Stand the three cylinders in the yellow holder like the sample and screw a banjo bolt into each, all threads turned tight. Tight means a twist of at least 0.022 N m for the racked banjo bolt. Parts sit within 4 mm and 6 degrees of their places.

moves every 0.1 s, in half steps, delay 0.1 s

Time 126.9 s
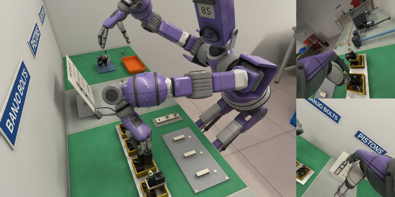C537 R459583462500600500406500465096t515488623i521606624m504606625r487607622e500580528 L485646364500600500420500560011t515466624i523440625m506442625r490460566e539597392

L502500500500570500500i500505500m500499500e556454449
L502500500500586500500t500499500i500501500m500501499
L502500500500602500500t500493499i499502499m499505499r500500499
L502502502502616500500t501487497i499504498m499507498r500500497e594500418
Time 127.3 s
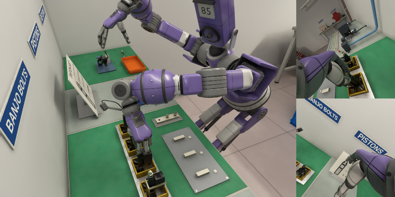C537 R459583462500600500407500465096t515488623i521606624m504606625r487607622e500580528 L486646363500600500454500589010t515468624i524444626m506442625r490460566e549590383

L504502502502620500500t501485495i499506497m500507497e599530414
L502500498500618500500i499507497r500500497
L502500498500620502500i498508497m500507497r500500497
L502500498502618502500i498509497r500500497
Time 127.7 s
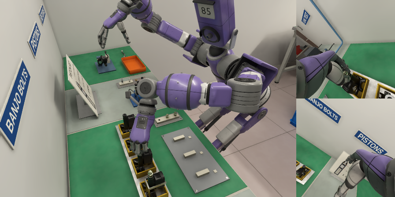C537 R459584461500600500406500465096t515488623i521606624m504606625r487607622e500580528 L486646364501600500538500592005t516464624i524443625m506445625r490460563e568593366

L502500498502608500500t499489497i497511497r500500497
L500500498500604500500i497510497m500503499r500500497
L500500498500598502500
L500500496502594502500t499488496i497512495r500499498
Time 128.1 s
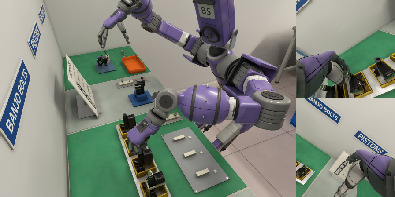C537 R459583462500600500406500465096t515488623i521606624m504606625r487607622e500580528 L486646364501600500594499534003t516464624i524442626m506450623r490460559e583600358

L500500496502592500500
Re500500502 L498500496500598500500e458538505
L498500496500598500500i498511496r500499499e435546515
L500502500500568502500
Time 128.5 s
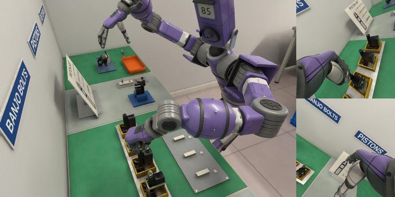C537 R459583462500600500407500465096t515488623i521606624m504606625r487607622e500580528 L486646363500600500594500465003t516464624i524442626m506449624r490459557e580607358

L500502502500530502500
Lt499490497m500499501r500499499
Lt499492497i497510496m501498501
Lt499493498i497509497
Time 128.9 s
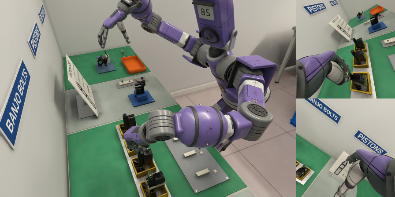C537 R459583462500600500406500465096t515488623i521606624m504606625r487607622e500580528 L486646363499600501579501438003t516463624i525442626m506450624r490458557e574611360

L500502500500498498500t500497499i499504499m500499500
L502502500500496498500t501500500i501500500m499500500r500501501
L502500498500494500500t500501500i500499500m500499500
L500500498500494500500t500501500i500498500m500498501
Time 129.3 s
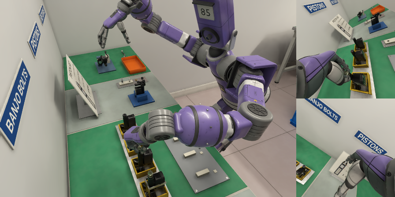C537 R459583462500600500406500465096t515488623i521606624m504606625r487607622e500580528 L486646363500600501580500440004t516465624i525442626m506449623r490458556e574611360

L500500500500494500500t500502499i499498499m500497500
L500500502500490500500t500504500i500496499m500494500
L500500500498460500500t499506500i499494499m500487501r500501504
L500500500498424500500m501486501r500501505
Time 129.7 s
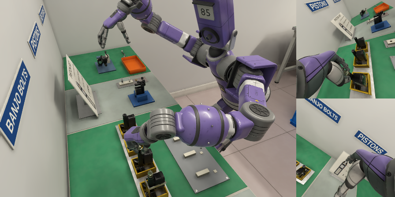C537 R459583462500600500406500465096t515488623i521606624m504606625r487607622e500580528 L486646363500600500582500443008t516466624i525439626m505447624r490458557e575611359

L502500502500406500500i499498500m501492501r500501506
L502500504502402500500i499501500m500498500r500500505e530478496
L500500504502404500500m500502500r500500504
L498500502500400500500
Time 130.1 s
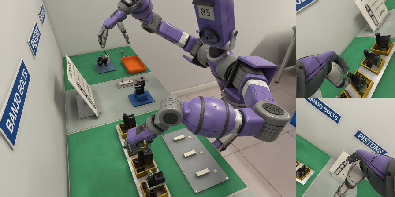C537 R459583462500600500406500465096t515488623i521606624m504606625r487607622e500580528 L486646363500600500600500494023t515471624i524434625m506434625r490460563e584608357

L496500502500392500500
L498498502500388502500e440470525
L498500502500382500500
L498498500498378500500
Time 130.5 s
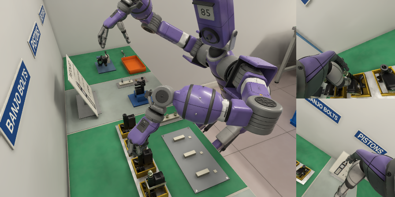C537 R459583462500600500406500465096t515488623i521606624m504606625r487607622e500580528 L486646364500600501570499572021t515472624i523435625m506435625r490460566e577603360

L496502500500380498500e398488559
L496502502500378498500e400478573
L500502502500380496500e403468586
L500498502500394498500e421472585
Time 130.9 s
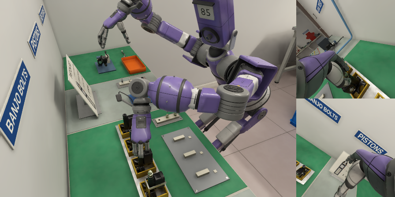C537 R459584462500600500406500465096t515488623i521606624m504606625r487607622e500580528 L486646363499600500487499599021t515472624i523435625m506436625r490459566e557599372

L498496502500410500500e430496576
L500500500500420500500e436512574
L500502500500442500500
L498498500500474500500e477506534
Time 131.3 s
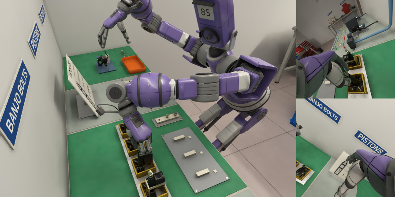C537 R459583462500600500406500465096t515488623i521606624m504606625r487607622e500580528 L486646363500600500426500567021t515472624i523435625m506436625r490459566e541597389

L500500500
hold
Lt500501500m500499500
L498502500500502500500t500496500i500504500m500504500
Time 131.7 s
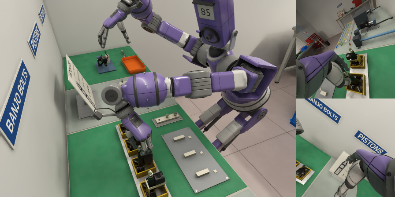C537 R459583462500600500406500465096t515488623i521606624m504606625r487607622e500580528 L486646364500600500418500558021t515472624i523435625m506436625r490459566e538598393

L500500500500504500500
L500500500500506500500i500504500
L500500500500506500500t500497500i500504500m500504500
L500500500500506500500t500497500i500504500
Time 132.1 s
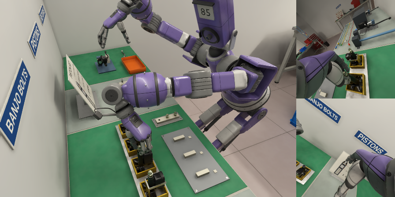C537 R459583462500600500406500465096t515488623i521606624m504606625r487607622e500580528 L485646364500600500420500560014t515468624i523439625m506439625r490459566e538597392

L500500500500506500500t500497500i500504500m500504500
L500500500500528500500t500497500i500505500m500499500
L500500500500562500500t500501500i500505500
L502500500500584500500t500499500i500501500m500501500
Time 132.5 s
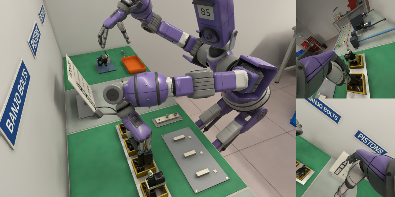C537 R459583462500600500406500465096t515488623i521606624m504606625r487607622e500580528 L485646364500600500427500568009t515466624i524443626m506441625r490459566e541595390

L502500500500598500500t500493498i499502498m500504499r500500499
L502502502502610500500t501487496i499504498m500507498r500500497e590490424
L504502502502620500500t501486495i499505498m500507497e597524414
L504500500500622502500r500500497
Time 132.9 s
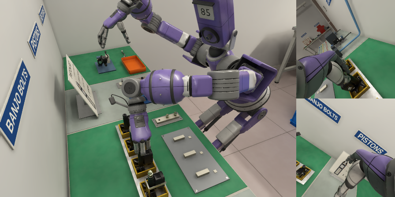C537 R459583462500600500406500465096t515488623i521606624m504606625r487607622e500580528 L485646364500600500478500598007t516465624i523445625m506441625r490459565e557589376

L502500498500620502500t498488496i498506498r500500497
L502500498502616500500
L502500498502614500500r500500497
L500500498502606502500m500502499
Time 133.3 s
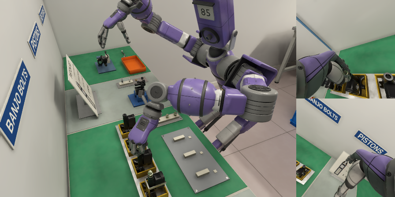C537 R459583462500600500406500465096t515488623i521606624m504606625r487607622e500580528 L486646364501600500570500571005t517463623i524442626m506445624r490459561e577597361

L500500498502598502500t497490497r500499497e533524485
L500500498500596502500
L500500496500594500500t498490497i497516494m500499501r500499498
Re500500500 L498500496500598500500e464548501
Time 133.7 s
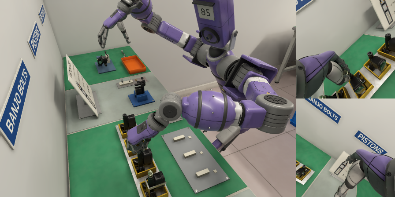C537 R459583462500600500406500465096t515488623i521606624m504606625r487607622e500580528 L486646363500600500600500505004t515462624i524441626m506447623r490459557e585603357

Re500500500 L498502496500602500500t500489496i497513495r500499499e437556511
L500502500500580502500
L500502502500540502500t503488496
L502502500
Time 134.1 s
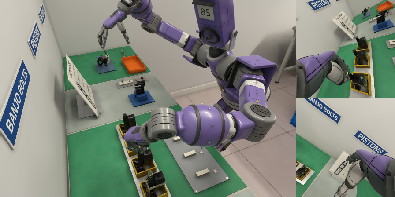C537 R459583462500600500406500465096t515488623i521606624m504606625r487607622e500580528 L486646363499600501581501442003t513463624i524442626m505447623r490458556e575612359

Lt502491497i498511496m501499501
Lt502493498i498510497m501498502r499499499
Li498510496m501497502
Lt501494498i498508497m500498501
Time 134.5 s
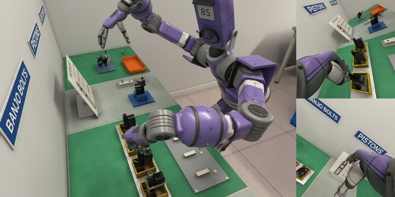C537 R459583462500600500406500465096t515488623i521606624m504606625r487607622e500580528 L486646363499600500579501439004t514463624i525442626m506447624r490457556e574612359

L500502500500498498500t500498499i499503499m500499500r501501501
L500502500500494498500t500501500i500499500
L500502500500492500500t500501500i500499500m500498500
L502502500500484500500t500502500i500498500m500497500
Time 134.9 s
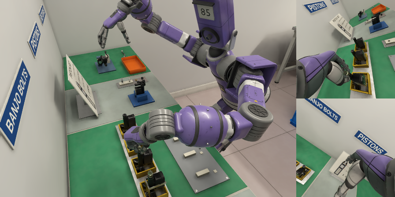C537 R459583462500600500406500465096t515488623i521606624m504606625r487607622e500580528 L486646363500600500580500440005t514464624i525441626m506446623r490457556e574612359

L502502500500450498500t500503500i499498500
L502500500500418498500t500503500i499497500m500495501
L502500502500404500500i499497499
L500500502500402502500m500496501e526480496
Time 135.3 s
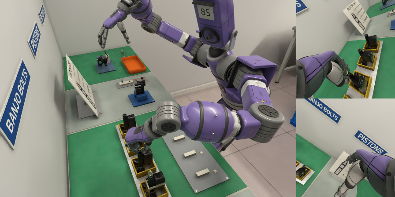C537 R459583462500600500406500465096t515488623i521606624m504606625r487607622e500580528 L486646363501600500598499479013t514467624i524437626m506442623r490458556e581611357

L498500502500400502500
L498498502500394500500m500501500
L498500502500390500500m500499500r500501504e451476518
L496498502500386500500t501501500i500501500m500499501r500502506
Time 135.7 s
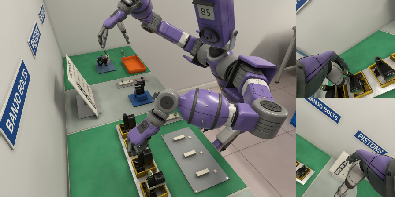C537 R459583462500600500406500465096t515488623i521606624m504606625r487607622e500580528 L486646363500600501585499552015t514467624i524436625m506440624r490458556e582607357

L496498502500382500500m500498501r500502506e415476539
L496500500500378500500t501501501m500498501r500501505
L498500500500378498500i500501500r500500504e401480562
L498504504500378496500e398468579
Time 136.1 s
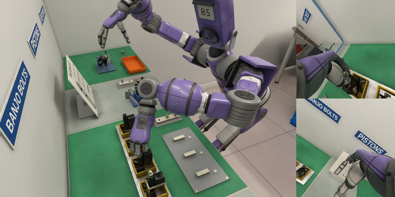C537 R459583462500600500406500465096t515488623i521606624m504606625r487607622e500580528 L486646363499600501516499599017t515469624i524437625m506438625r490460564e566602365

L498500504500380496500e407456592
L498496502500396498500e421476587
L500494500498408500500
L500502500500424498500e438518575
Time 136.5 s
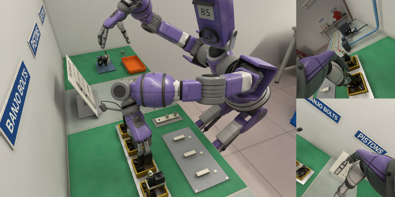C537 R459583462500600500406500465096t515488623i521606624m504606625r487607622e500580528 L485646364500600501445499583016t515469625i524437625m506438625r490460566e546596382

L500502500500454500500
L498496500498484502500
L502500498500498500500
L500500498
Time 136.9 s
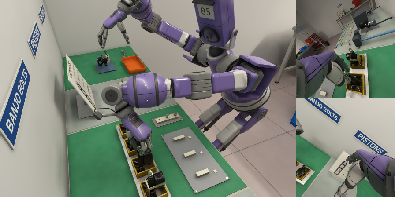C537 R459583462500600500406500465096t515488623i521606624m504606625r487607622e500580528 L485646364500600500419500558016t515469625i524437625m506438625r490460566e538598392

hold
Lt500496500i500503500m501502500
L500500500500502500500t500494500i500505500m501504500
L500500500500504500500t500494500i500506500m500504500
L500500500500506500500t500499499i500506499m500505500
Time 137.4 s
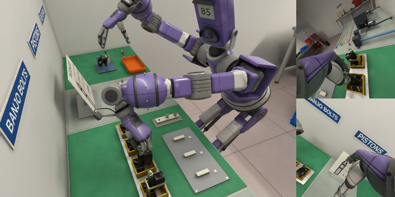C537 R459583462500600500406500465096t515488623i521606624m504606625r487607622e500580528 L485646364500600500419500559012t515466625i524440626m507439625r490460566e538599392

L500500500500514500500t500500499i500506500m499500500e511484491
L500500500500540500500t500496499i500501500m500501500
L500500500500568500500t501489498i499502499m500502499r500500499
L502500500500586500500t501484496i498504498m500505498r500500497
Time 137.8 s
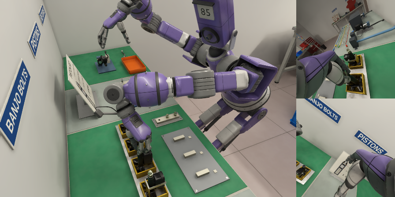C537 R459584462500600500406500465096t515488623i521606624m504606625r487607622e500580528 L485646364500600500429500570008t515466625i524445626m506441625r490460566e542595389

L504502500500602500500t501483494i498506497m500507496
L502502502502616500500r500500497e594496420
L502502502502620500500t500485495i499507498m500508497r500500497e599532414
L502502498500620502500t499486495i499508497
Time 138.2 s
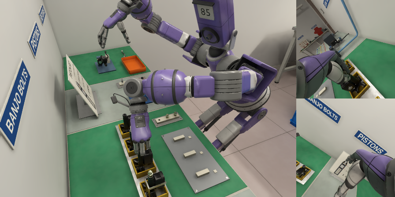C537 R459583462500600500406500465096t515488623i521606624m504606625r487607622e500580528 L486646364500600500484500599005t516462624i524444625m506441625r490460563e558590374

L502500498500622502500t497486495m500507497r500500497
L502500498502618500500
L502502498502610500500m500504498r500499497e571534466
L500500498502606502500t495488496
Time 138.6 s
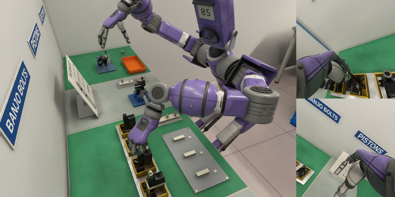C537 R459583462500600500407500465096t515488623i521606624m504606625r487607622e500580528 L486646364501600500573500568003t519461624i526441626m506445624r491459559e578598361

L500500498502600502500t494490497m501500500
L500502496500596502500t497488496i496512496r499499499
L498502496500594500500i496514495m501497501r499499499
Re500500500 L498502498500598500500t501489496i496512496m500498501e456544506
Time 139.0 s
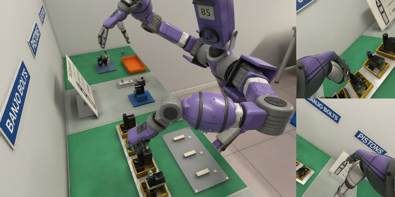C537 R459583462500600500406500465096t515488623i521606624m504606625r487607622e500580528 L486646363500600500600500509002t514461624i526440626m506447623r490459557e584604357

L498502500500598500500t502489496r500499499
L500502500500568502500e451528514
hold
hold
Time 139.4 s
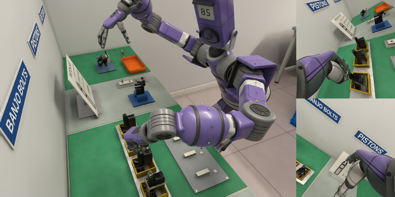C537 R459583461500600500406500465096t515488623i521606624m504606625r487607622e500580528 L486646363499600501581501441002t513460624i526440626m505447623r490457556e575612359

Lt503489496i496513495
Lt503491497i496512496
Lt501496499i498505499m500499501
L500502500500498498500t499500500i501500500m500499500
